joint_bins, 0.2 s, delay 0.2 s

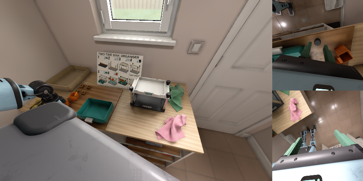R joints 149 58 -88 112 -55 113 -118, 350 -289 458, 1 1 -100, 0 -100 -1, 110. L joints 93 112 -101 114 -95 63 -8, 227 589 74, 1 0 -100, 18 98 0, 40. Torso joints 461. Base. Head 27 44. Camera 152 37 582, 64 33 -70, 46 -89 0

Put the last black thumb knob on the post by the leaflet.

128 128 128 128 128 128 128 255 127 127 127 127 128 127 128 94 128 128 128 128 128 128
